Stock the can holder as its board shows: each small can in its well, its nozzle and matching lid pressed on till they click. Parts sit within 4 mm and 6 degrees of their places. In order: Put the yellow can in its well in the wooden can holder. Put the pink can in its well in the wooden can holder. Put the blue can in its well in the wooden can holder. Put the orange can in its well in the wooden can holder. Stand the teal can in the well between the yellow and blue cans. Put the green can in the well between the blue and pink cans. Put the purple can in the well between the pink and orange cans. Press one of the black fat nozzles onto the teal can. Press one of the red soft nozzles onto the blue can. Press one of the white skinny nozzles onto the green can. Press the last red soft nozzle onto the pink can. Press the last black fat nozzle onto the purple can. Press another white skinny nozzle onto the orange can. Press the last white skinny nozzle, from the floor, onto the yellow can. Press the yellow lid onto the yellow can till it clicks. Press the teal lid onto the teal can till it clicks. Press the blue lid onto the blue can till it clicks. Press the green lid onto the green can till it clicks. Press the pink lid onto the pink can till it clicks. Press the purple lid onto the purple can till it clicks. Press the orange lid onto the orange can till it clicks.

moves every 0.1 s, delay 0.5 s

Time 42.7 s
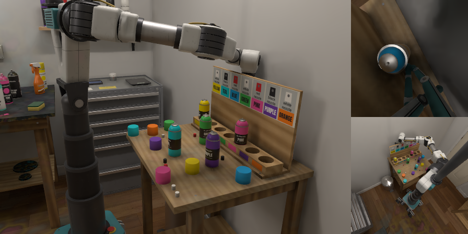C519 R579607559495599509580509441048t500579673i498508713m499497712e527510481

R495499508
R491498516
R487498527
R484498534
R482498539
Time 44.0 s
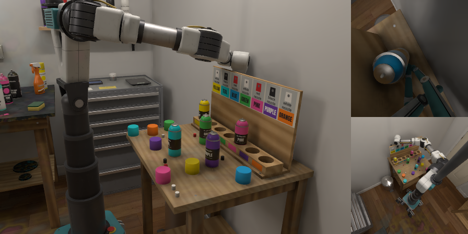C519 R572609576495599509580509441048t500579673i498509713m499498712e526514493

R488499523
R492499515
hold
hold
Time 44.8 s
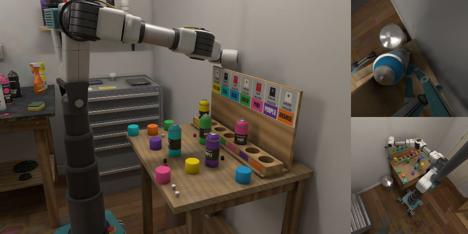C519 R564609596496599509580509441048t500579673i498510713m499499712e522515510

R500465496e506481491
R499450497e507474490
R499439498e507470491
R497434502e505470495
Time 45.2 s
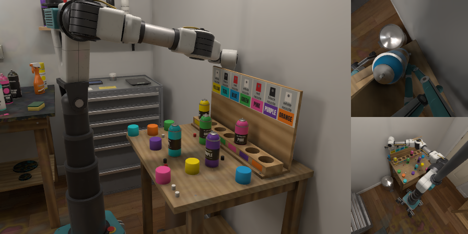C519 R564609596496599509580509441048t500579673i499509713m499498712e522515511

R493439512e501472506
R487449525e496477520
R480464540e490484536
R474477551e484491546
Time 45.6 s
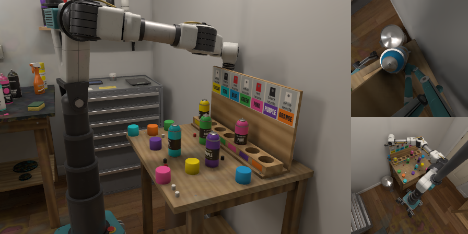C519 R564599595496599510580509441048t500579673i498509713m499497712e524510508

R463486553498500499500e482495550
R454489549496500498500e480495544
R444490539494500497500e483494537
R441490530494499497500e486493528
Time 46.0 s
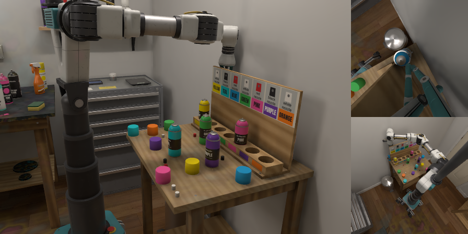C519 R562580599496599510580509441048t500579673i498509713m499497712e525501508

R446493520494499497500e489493522
R457494514495500498500e490495517
R472496508
hold
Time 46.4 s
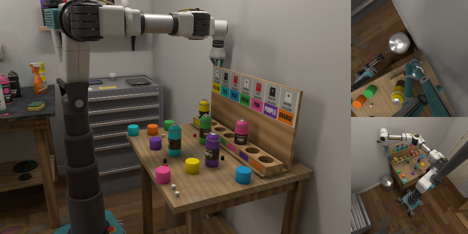C519 R551576615497600507580507441048t500579673i498509713m499497712e520498522

hold
hold
hold
R498498500t500499501i498497499m500502500
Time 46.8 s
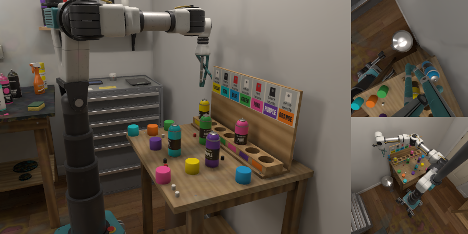C519 R536574621500600501581501441048t500579673i498509713m499497712e516495530

Rt500477517i511503501m488509502
Rt500432537i541518501m460526502
Rt500390536i562529495m434541494
Rt500367509i567533486m440536488
Rt500400490i547523486m457526486
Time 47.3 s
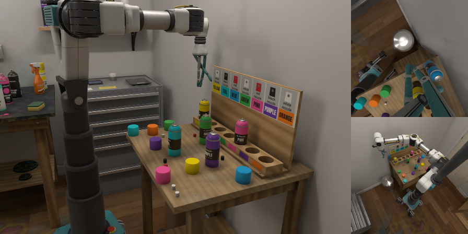C519 R533574622500600500581500441048t500579673i498509713m499497712e515495531

Rm479513491
Rt500482493
hold
R498499500500499499500t500501499i498499500m502499500
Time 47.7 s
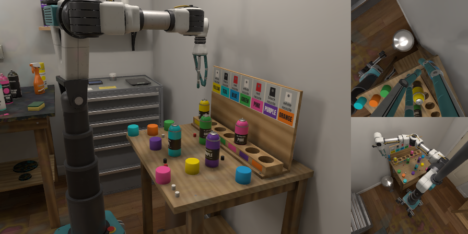C519 R533574622500600500581500441052t500506711i537525714m460522714e515495531

R500500500499496499500t500508500i493496500m507496500
R502501500498493499500t500512500i490494500m509494500
R504501500497492500500t500511499i491495499m509495499
R505502500497490500500t500511499i492495499m509495499
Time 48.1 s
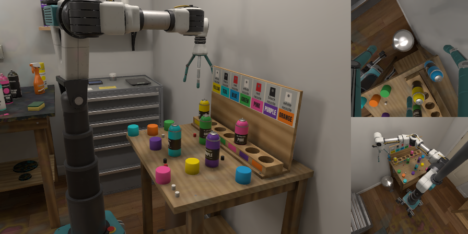C519 R533574622500600500581500441175t500406701i583548700m417548700e515495531

R507502499497488500500t500512500i491495500m509495500
R508503499496486499500t500513500i490494500m510494500
R508504499496485499500t500513500i490494500m511494500
R508504499495484499500t500513500i490494500m510494500
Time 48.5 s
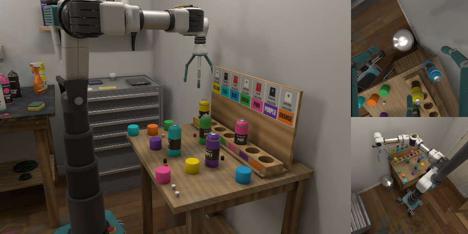C519 R534574622500600499582499443162t500413700i576544700m424544700e515495532

R509504498495484500500t500513500i490494500m510494500
R509504498495484500500t500513500i490494500m510494500
R509504498495484500500t500513500i490494500m510494500
R509504498495484500500t500512500i490494500m510494500
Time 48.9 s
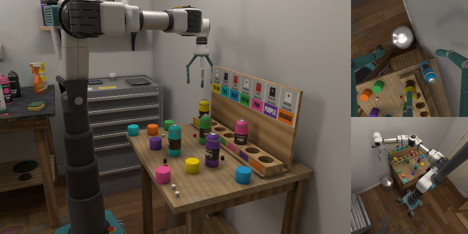C519 R536575621501600496589498454133t500429699i564537700m436537700e513496535

R511504497494481501500t500512500i490494500m510494500
R512504495494478501500t500505500i490494500m510494500
R514505492493477502500t500504500i491495500m509495500
R514506489494479502500t500506499i493496499m506496499
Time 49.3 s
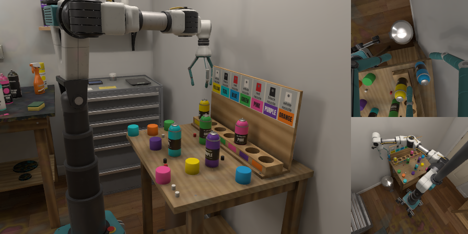C519 R540576620502600491595496470100t500447699i550529700m450529699e510497539

R515507485495483501500t500502500i499499500m501499500
R515507482496488501500t500503500i495497500m505497500
R515506478t500498501i500500501m500500501
R514506476e514500483
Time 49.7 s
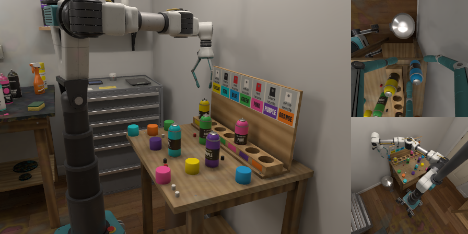C519 R544578619503599485599495490070t500462699i537521700m463521699e505498545

R513505475i502501500
R511504475
R509504476
R507503480
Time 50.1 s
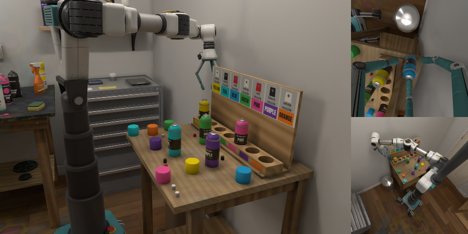C519 R549581615505598480599497511059t500465699i531518699m469518699e503500547

R505502486
hold
hold
hold
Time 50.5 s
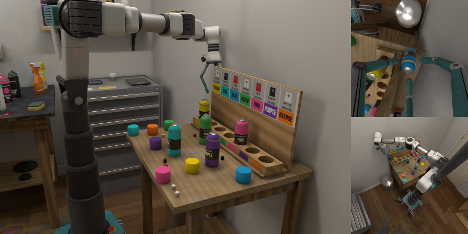C519 R554583608505598479599498513060t500464700i532518700m469518700e508500541

hold
R498507498
R498517498
R498528498
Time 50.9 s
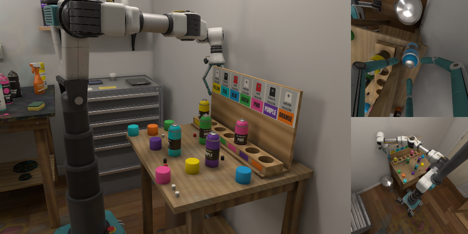C519 R557584603505598480599498513060t500464700i532518700m469518700e512500535

R498533499
R497534499
R497530500500499499500
R498520500
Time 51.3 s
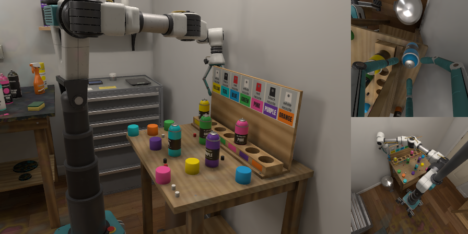C519 R557585602505598480599498513060t500464700i532518700m469518700e512500535

hold
hold
R498500499500500500500
hold
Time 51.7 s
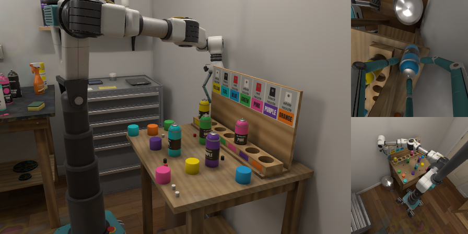C519 R557595602505598479599498513060t500464700i532518700m469518700e511506536

hold
Rt500503500i497499500m503499500
Rt500505500i495498500m505497500
Rt500505500i495498500m505497500
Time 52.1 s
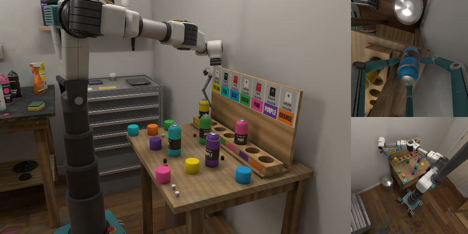C519 R557599602505598479599497514060t500464700i532518700m469518700e510509537

Rt500505500i495497500m505497500
Rt500506500i496497500m501500500
Rt500504499i495497499m506496498
Rt500512497i485491496m517490495
Rt500519494i475485491m527484491
Rt500521493i473484490m528484490
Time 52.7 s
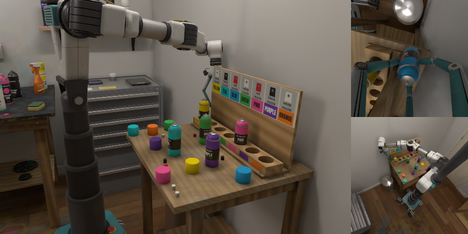C519 R557599602505598479599498514051t500468700i528516700m472516700e510509537

Rt500520494
Rm528483490
Ri473485491
hold
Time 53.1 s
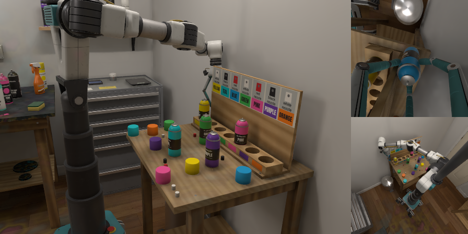C519 R557599602505598479599498514047t500471699i526515700m473515700e510509537

hold
R493490505
R487482512
R476476525e487488521
R465474534e481487528
R457468534e486483522
R453461525e497479507
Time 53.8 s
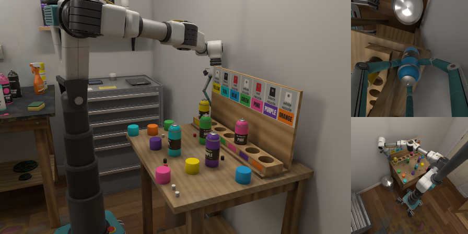C519 R557599602505598479599498514046t500472699i525515699m474516700e510509537

R454452508e513474487
R456445493e521469475
R458440482
R461439477
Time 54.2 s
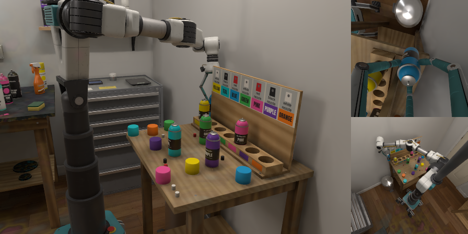C519 R551594608505598480599498514046t500472699i525515699m474516700e507506541

R468442467
R479449457499499501500e522471456
R497462446499497501500
R512476438499495501500
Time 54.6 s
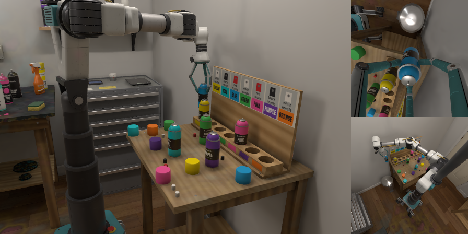C519 R537581614506598479599497514046t500472699i525515699m474516700e510498539

R524486434500495501500t500519495i473486490
R529492433500494501500
R531494433499495501500e514497435
R531495434499494500500e511499437
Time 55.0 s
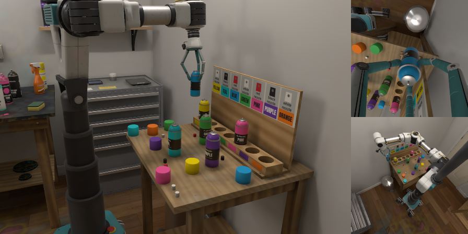C519 R527563604506598480599497514046t500472699i525515699m474516700e518488527

R531495434499495500500e507498437
R531496434499495500500e504500438
R530503435499495500500e501505440
R528511440499494500500e498507443
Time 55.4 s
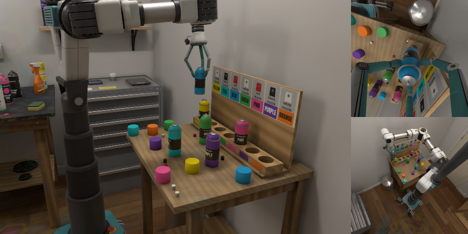C519 R533557584507598481598497520046t500472699i525516699m474515700e525485506

R521527453
R514542469m528485490
R507553484
R502556493
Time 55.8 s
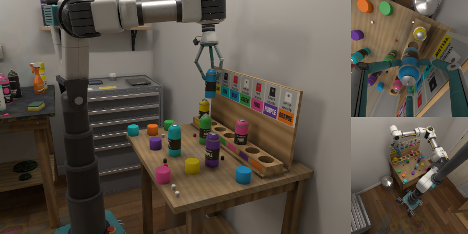C519 R544557563507598481597498526046t500472699i525515699m473515700e528484486

R500549498
R498538500
R498523500
hold
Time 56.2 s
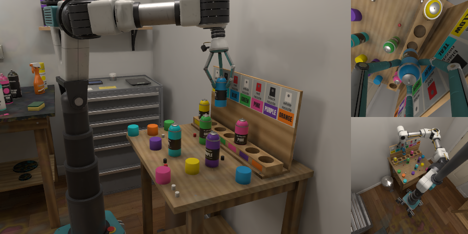C519 R552564547508598481595498531046t500472699i525515699m473515700e528487471

R498503500t500518495i473487491
hold
hold
hold
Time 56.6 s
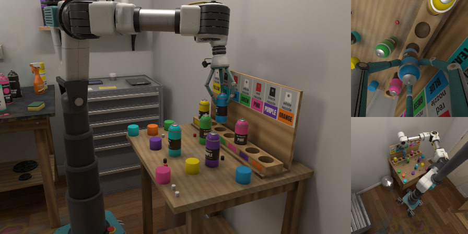C519 R553580545508598480595498531046t500472699i525515699m473515700e528495471

R499498500503500499500
R499497500506500499500
R499497499507500499500e497497481
R498496499507500500500
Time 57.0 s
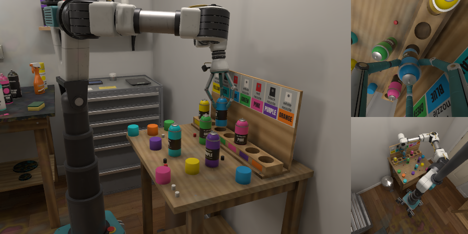C519 R553583545508598480595498531046t500472699i525515699m473515700e528497471

R498497499505500500500
hold
R498498500i473488491
hold
hold
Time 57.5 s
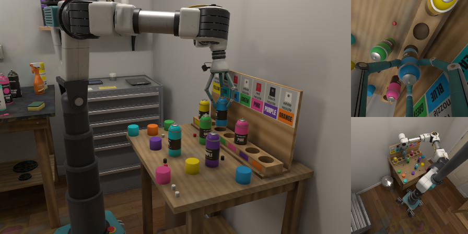C519 R553583545509598485595496531046t500472699i525515699m473515700e527497468

R498503500
R497509500
R497513500
R498515500
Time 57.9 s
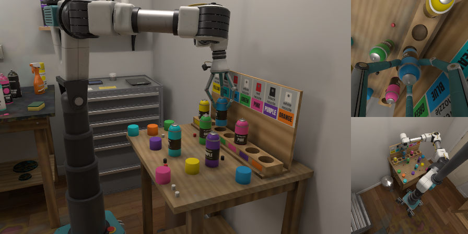C519 R553583545509599489595495530046t500472699i525515699m473515700e527496465

R498517501
R498521500
R498522500
R499520500
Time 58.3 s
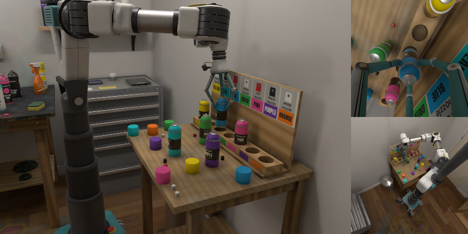C519 R553584545509599489595495530046t500472698i524516699m473515700e527497465

R499513500
hold
R498501501
hold
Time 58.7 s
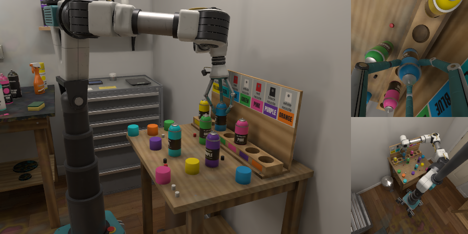C519 R553590545509599489595495530046t500472698i524516699m473515700e527500465

hold
hold
Rt500509498i486494496m515492496
Rt500499500i500500501m500500501
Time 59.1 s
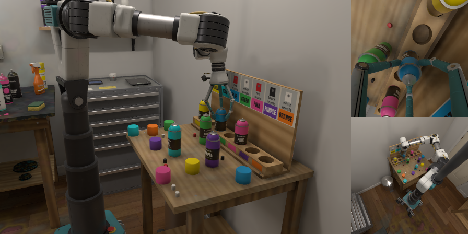C519 R553596545509599489595495530046t500472698i524516699m473515700e527502466

Ri501500500m499500500
R499499500t500498500i501500500m499500500
Rt500498500i501501499m499501499
Rt500498500i502501500
Rt500494500i506503500m496503499
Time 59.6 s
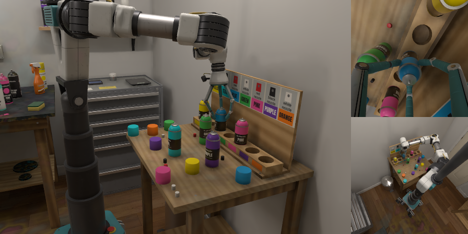C519 R553596545509599489595495530047t500472698i525516699m472516700e527502466

Rt500494501m496502500
Rt500495501i504501500
Ri502500500
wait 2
R498487500
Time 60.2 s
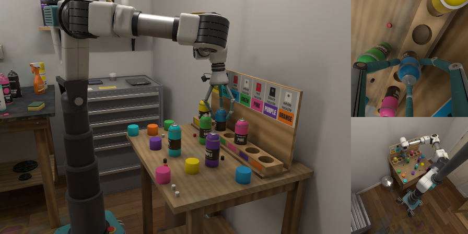C519 R553596545509599489595495530056t500467699i529518699m469518699e527502466

R498473500
R498454501e500480493
R498441500e500475493
R498432500e500470493
R498428499500500500500e499471493
R500428493
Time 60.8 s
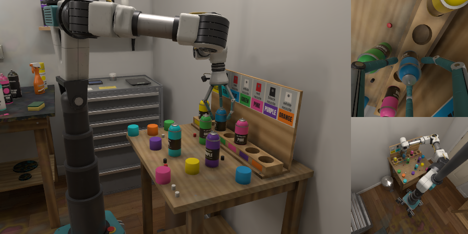C519 R553596545509599489595495530064t500462700i533519699m467519700e527502466

R502432486500496501500
R504446478502481503500
R505461474504465505500e489488463
R506473469505452506500
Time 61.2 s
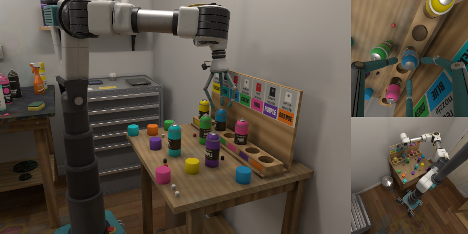C519 R553580545509599489595494530064t500462700i533519699m467519700e527495464

R507480466507446505500
R508484463507443504500
R509486460508442502500
R509487458509442500500
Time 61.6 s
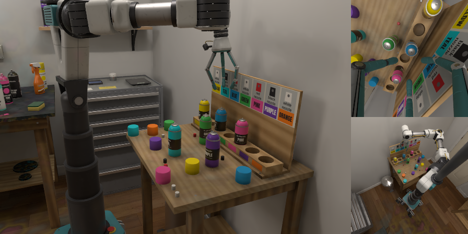C519 R554559542509599491593495535064t500462700i533519699m467519700e526487459

R509487457510443498500
R509487457510443496500
R510486457511443494500
R510487457511443493500
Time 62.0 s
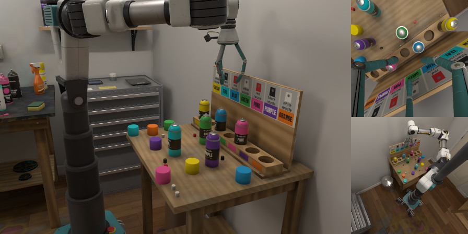C519 R556552532505600502562496578064t500462700i533519699m467519700e521486445

R510487457512444491500
R509487458512445490500
R508488461512449489500
R506490468510457489500
